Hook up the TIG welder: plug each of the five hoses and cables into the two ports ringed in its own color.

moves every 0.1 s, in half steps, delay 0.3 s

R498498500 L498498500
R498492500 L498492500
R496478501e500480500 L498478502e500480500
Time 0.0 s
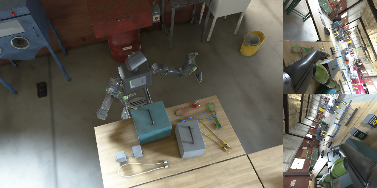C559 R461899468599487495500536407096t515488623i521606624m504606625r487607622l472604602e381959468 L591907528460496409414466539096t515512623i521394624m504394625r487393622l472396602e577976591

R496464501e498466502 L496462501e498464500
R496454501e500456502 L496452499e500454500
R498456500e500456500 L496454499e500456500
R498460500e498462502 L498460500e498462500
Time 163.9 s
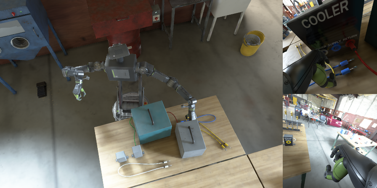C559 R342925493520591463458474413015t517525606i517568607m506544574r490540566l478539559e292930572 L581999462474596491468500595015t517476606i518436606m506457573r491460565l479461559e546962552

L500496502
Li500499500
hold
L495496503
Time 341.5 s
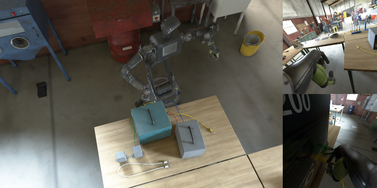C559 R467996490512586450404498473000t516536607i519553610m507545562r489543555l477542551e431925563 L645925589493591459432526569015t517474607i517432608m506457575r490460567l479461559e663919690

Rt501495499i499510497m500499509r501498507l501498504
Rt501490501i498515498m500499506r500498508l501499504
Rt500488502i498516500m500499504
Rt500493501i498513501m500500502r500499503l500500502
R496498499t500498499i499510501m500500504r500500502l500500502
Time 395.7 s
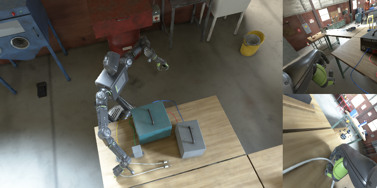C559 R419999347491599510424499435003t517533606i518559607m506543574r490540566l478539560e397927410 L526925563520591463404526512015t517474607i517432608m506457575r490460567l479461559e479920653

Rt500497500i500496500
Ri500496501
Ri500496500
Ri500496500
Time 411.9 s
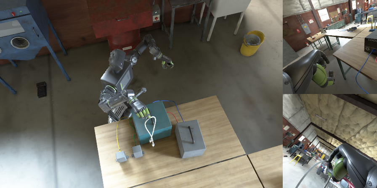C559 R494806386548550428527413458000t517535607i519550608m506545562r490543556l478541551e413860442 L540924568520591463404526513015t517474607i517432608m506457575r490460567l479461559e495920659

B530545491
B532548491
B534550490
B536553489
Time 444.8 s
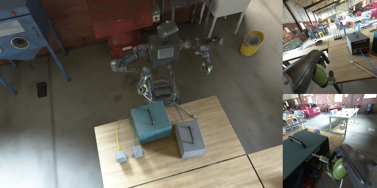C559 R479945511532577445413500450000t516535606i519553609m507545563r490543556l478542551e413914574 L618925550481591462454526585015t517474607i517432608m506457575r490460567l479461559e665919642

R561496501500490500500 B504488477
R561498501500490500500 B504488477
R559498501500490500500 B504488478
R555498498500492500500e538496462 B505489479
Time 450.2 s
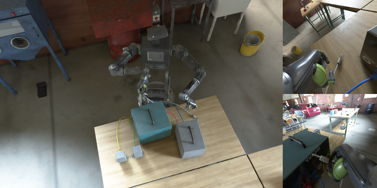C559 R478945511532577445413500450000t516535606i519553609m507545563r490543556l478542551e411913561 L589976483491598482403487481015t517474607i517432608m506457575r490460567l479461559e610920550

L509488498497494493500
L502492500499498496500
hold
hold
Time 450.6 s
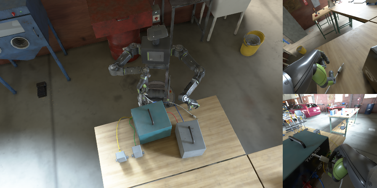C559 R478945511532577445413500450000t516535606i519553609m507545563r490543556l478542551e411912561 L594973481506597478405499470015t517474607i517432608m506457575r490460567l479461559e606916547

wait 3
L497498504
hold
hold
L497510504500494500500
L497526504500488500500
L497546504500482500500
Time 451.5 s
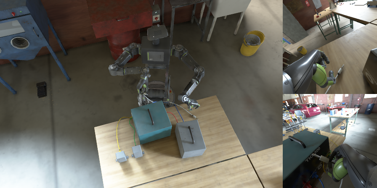C559 R478945511532577445413500450000t516535606i519553609m507545563r490543556l478542551e411912561 L595972480508597477405500469015t517474607i517432608m506457575r490460567l479461559e606915547

L497564504498476502500
L497572504498472502500
L500570502500472500500
L499562504500476500500
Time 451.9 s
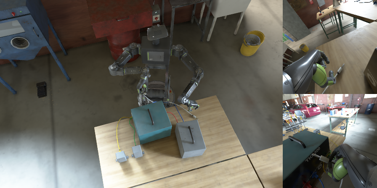C559 R478945511532577445413500450000t516535606i519553609m507545563r490543556l478542551e411912561 L595978481510597478408500461015t517474607i517432608m506457575r490460567l479461559e603919545

L497550504500482500500e463526489
L497534504500486500500
L498520502500490500500
L499510504
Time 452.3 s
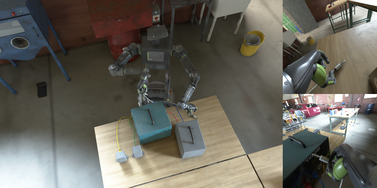C559 R478945511532577445413500450000t516535606i519553609m507545563r490543556l478542551e411912561 L595993481513597480417500444015t517474607i517432608m506457575r490460567l479461559e596928543

hold
hold
L500496502
hold
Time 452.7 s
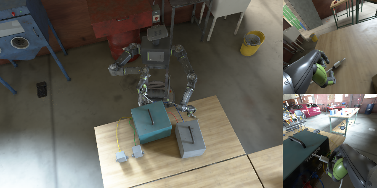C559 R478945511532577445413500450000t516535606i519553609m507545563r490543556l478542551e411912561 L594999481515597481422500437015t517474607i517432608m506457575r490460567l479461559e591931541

hold
hold
L508512501498498500500
L514528501498496498500
L514538501
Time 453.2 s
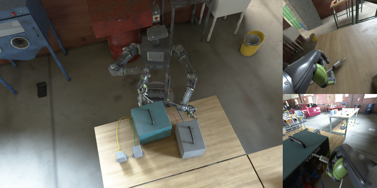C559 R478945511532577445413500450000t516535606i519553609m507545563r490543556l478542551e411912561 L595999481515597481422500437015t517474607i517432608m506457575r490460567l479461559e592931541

L508538501
L504526503
L499512504
L497502504
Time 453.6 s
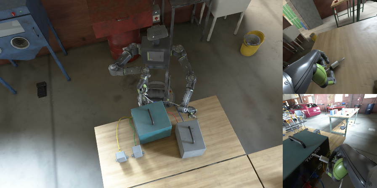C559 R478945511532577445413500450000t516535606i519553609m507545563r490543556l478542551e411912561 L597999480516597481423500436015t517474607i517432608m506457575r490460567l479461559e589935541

hold
hold
hold
L500500502
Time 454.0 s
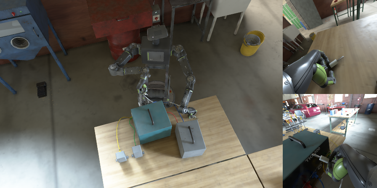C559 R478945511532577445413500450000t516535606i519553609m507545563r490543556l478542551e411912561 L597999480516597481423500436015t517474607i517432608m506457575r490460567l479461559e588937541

L499504504
L499502504
hold
hold
hold
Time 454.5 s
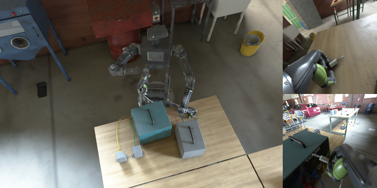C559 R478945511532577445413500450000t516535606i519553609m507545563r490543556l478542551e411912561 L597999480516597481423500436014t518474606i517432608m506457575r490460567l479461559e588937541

L499500504t500496500i501505500
hold
Li501505500
L501498504t500498500i500505500
Lt500498500i500505500
Lt499498500i500505500
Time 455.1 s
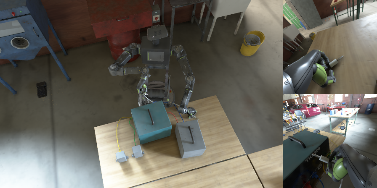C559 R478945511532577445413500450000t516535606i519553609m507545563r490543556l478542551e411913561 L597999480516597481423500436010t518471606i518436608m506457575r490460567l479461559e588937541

Lt500497500i501505500
Lt500496500i501505500
Lt500499501i500501500
Lt501495497i501505496m500500498r500499498l500500499
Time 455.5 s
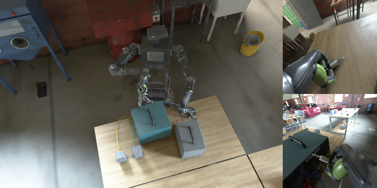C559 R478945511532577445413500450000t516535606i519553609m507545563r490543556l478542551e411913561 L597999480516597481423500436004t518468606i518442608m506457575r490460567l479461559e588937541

Lt501488493i502511492m500500497r500500497l500500497
Lt501486492i502513491m500500497r500500497l501500497
Lt501490495i501510495m500500497r500500497
Lt500494498i499507498m500500497r500500497l501499498
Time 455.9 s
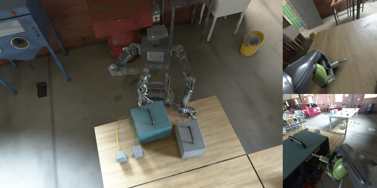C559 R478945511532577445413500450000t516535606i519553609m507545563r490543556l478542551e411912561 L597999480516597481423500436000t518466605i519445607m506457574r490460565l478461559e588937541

Lm500500497r500500497l500500498
Lt501492497i501508497m500500497r500500497l500500498
Lm500500497r500500497l500500498
hold
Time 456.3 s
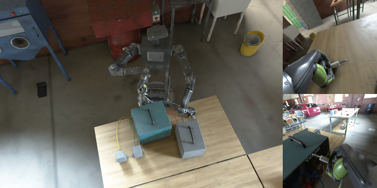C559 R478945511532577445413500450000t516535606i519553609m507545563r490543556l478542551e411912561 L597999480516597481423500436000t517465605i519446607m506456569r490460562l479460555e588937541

Li500509495m500500497r500499498l500499498
hold
Lm500500498
Lt501494498i500505497m500500501r500500501l500500501
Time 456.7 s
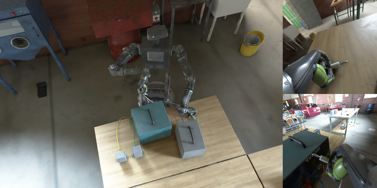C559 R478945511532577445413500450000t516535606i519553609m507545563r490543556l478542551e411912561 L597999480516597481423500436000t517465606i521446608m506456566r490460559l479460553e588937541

Lt501500500i499497499m500500506r500500504l500500503
Lt501503501i499492500m500500509r500501508l501502507
Lt500504501i498492500m500500507
Lt500504501i499494500m500500504l500501504
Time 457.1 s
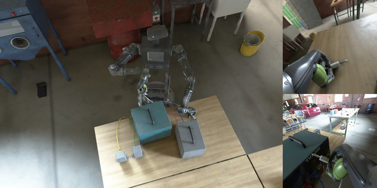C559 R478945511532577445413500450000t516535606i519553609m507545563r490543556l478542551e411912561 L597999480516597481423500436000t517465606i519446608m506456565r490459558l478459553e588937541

Lt500504501i500498500m500500502
hold
Li500501500
hold
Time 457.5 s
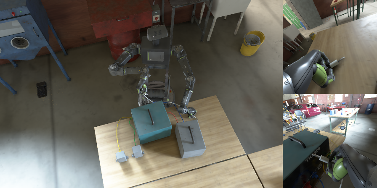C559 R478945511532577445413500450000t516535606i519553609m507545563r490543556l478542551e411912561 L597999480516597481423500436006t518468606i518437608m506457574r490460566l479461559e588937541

hold
L500494502
L500490502t499501501
Lt500499500
hold
L499496504
hold
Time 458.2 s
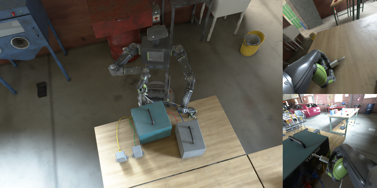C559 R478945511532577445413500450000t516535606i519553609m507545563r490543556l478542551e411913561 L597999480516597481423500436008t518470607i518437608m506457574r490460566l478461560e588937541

hold
L497496504
L497494504t500495500i501505500
hold
L499496504i500505500
Li500505500
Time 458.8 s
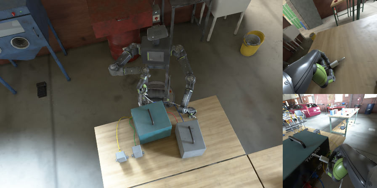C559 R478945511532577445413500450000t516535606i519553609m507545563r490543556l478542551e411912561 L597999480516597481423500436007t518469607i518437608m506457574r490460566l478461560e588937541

Lt500498497i500505497m500500499r500499499l500500499
Lt501493495i502508495m500500497r500500497l501500497
Lt501491495i502508495
Lt501494497i501506497m500500497r500500497l501499497
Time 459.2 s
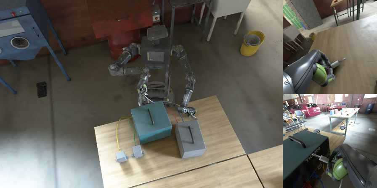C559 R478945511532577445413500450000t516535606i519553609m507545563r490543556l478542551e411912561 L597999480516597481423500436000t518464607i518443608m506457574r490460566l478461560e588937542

Lt501493497i501507497m500500497r500500497
Lt501492497i501508496m500500497r500500497l500500498
Lm500500497r500500497l500500498
hold
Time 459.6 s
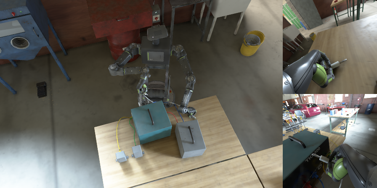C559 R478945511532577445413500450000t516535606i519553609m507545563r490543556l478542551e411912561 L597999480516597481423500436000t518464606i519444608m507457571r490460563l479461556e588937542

Lt501492496i502509495m500500497r500499497l500499498
L500496502
L500486502m500500497l500499498
L498474502m500499498r499499499
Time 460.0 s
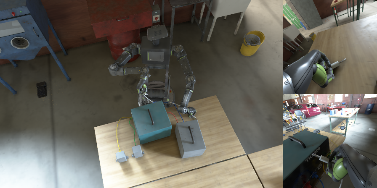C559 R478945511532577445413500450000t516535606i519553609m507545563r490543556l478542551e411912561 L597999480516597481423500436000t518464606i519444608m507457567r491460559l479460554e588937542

L496456501
L492444501
L488448500493510505500m500499499r500498499l500499499e528466503
L484462499488520512500
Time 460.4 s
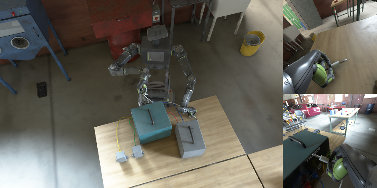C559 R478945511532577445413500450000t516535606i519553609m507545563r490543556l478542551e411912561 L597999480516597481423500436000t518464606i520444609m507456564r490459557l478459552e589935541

L484474497485524514500t501491496i501510494
L480482496483526513500t501490495i501510493
L476486496483526513500
L475488493483526513500t501491496i502509495
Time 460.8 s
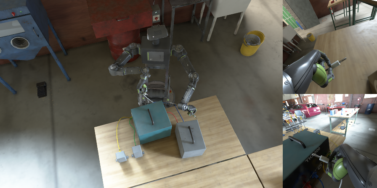C559 R478945511532577445413500450000t516535606i519553609m507545563r490543556l478542551e411912561 L594996479511596475419494442000t518464606i520445608m507455563r490457556l478458551e596929543

L475492491485526514500
L477494492485526514500
L479498490483526513500
L483502485483524513500
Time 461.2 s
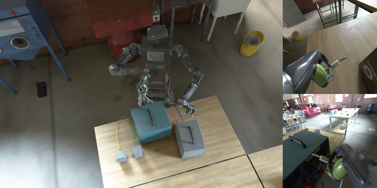C559 R479945511532577445413500450000t516535606i519553609m507545563r490543556l478542551e411912561 L589993477496593463410480460000t518464606i519445608m507455563r490457556l478458550e605927547

L488508479488516508500
L492512476495508505500
L494512479498504502500e482500487
L495508485e484500489
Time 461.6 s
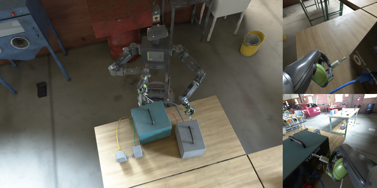C559 R478945511532577445413500450000t516535606i519553609m507545563r490543556l478542551e411912561 L584993474479587455407468481000t518463607i519445609m507455563r490457556l478458550e611927551

L497502493
L500498500
hold
hold
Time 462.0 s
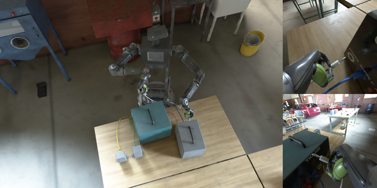C559 R478945511532577445413500450000t516535606i519553609m507545563r490543556l478542551e411913561 L583996468476585454407466486000t518463607i519445609m507455563r490457556l478458550e609928550

hold
L505500497506508499500
L510502492511516496500
L510500490513520494500
L508500491511518496500
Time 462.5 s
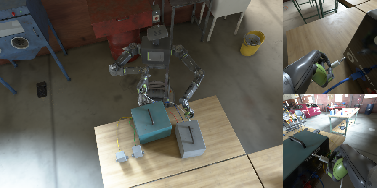C559 R479945511532577445413500450000t516535606i519553609m507545563r490543556l478542551e411912561 L583996468476585453407466486000t518463607i519445609m507455563r490457556l478458550e609928550

L505500495507512497500
hold
hold
hold
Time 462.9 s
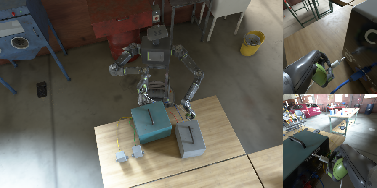C559 R478945511532577445413500450000t516535606i519553609m507545563r490543556l478542551e411912561 L586997466473589464405469495000t518463607i519445609m507455563r490457556l478458550e607928548

hold
L498496498
L497496493t502492496i501510494
L497502495
L500506498
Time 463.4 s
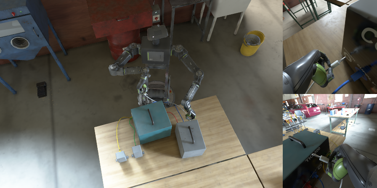C559 R478945511532577445413500450000t516535606i519553609m507545563r490543556l478542551e411912561 L586998466472590466405470496000t518463607i519445609m507455563r490457556l478458550e606928548

L502508498
L500508500
L500510500
L500508500
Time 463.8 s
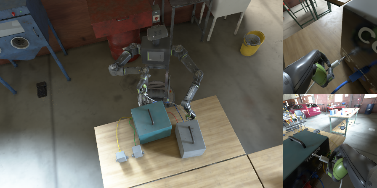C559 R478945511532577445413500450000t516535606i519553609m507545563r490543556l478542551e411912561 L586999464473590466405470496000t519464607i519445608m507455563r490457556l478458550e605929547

L500502500t500490495
L500496498
L501494496
hold
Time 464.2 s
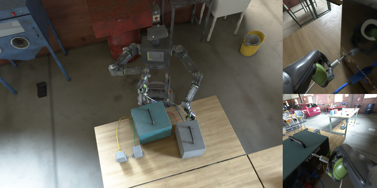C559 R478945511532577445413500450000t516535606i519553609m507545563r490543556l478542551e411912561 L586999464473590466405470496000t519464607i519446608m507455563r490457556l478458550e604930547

L498496498t501489494i502510494
Lt501487493i502512493
Lt502486491i503513491
Lt501488493i501512492
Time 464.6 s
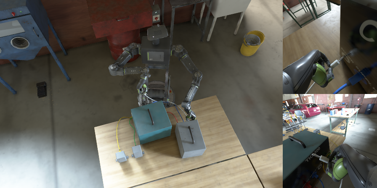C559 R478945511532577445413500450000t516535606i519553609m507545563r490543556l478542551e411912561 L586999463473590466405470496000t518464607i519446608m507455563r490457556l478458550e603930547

Lt501490495i501510494
hold
hold
hold
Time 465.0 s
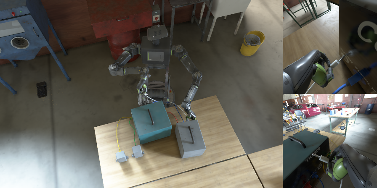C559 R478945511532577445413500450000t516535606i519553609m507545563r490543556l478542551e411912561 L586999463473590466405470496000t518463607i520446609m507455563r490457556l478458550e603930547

hold
L497490516
L493486525
L496488520
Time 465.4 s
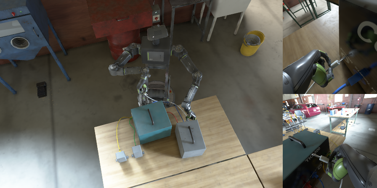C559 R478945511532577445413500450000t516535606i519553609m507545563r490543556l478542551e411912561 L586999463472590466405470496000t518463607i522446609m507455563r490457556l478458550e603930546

hold
hold
hold
hold
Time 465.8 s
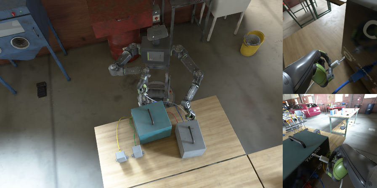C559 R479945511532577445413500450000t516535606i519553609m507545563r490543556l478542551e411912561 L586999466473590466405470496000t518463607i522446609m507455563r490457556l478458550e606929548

hold
L496496499
L495496495
L495502493
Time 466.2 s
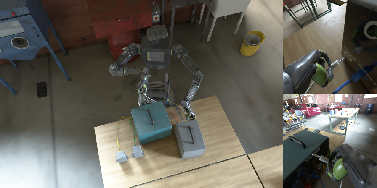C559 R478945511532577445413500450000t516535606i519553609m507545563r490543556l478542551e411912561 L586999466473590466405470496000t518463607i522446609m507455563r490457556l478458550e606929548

L499508496
L500510500
L502508500
L502510500
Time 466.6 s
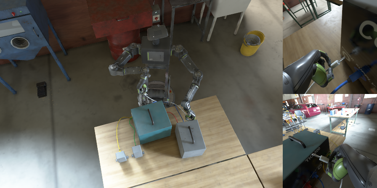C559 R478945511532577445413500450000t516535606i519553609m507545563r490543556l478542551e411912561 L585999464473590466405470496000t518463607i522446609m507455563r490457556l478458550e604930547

L502510500
L502506498
L500498498
L498494498
